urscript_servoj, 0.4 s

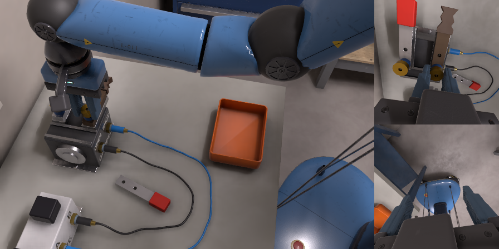R joints -19 22 92 0 -114 19, 528 -64 196, 0 0 -100, 0 -100 0, 94. L joints 26 34 61 0 -95 -90, 576 460 135, 0 0 -100, -90 -44 0, 25. Torso joints 845. Base. Camera 174 690 721, 33 -45 -83, -79 -61 2
servoj([-0.3273, 0.3754, 1.6091, -0.0001, -1.9849, 0.3272]) # right
rq_move(0) # right
servoj([0.4556, 0.5931, 1.0601, -0.0040, -1.6524, -1.5737]) # left
rq_move(188) # left
set_torso([0.845])
set_base([0.000, 0.000, 0.0000])

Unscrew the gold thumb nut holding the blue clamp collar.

servoj([-0.3271, 0.3769, 1.6059, 0.0000, -1.9836, 0.3271]) # right
servoj([0.4550, 0.6005, 1.0486, -0.0040, -1.6509, -1.0787]) # left
rq_move(255) # left
set_base([0.000, 0.000, -0.0006])
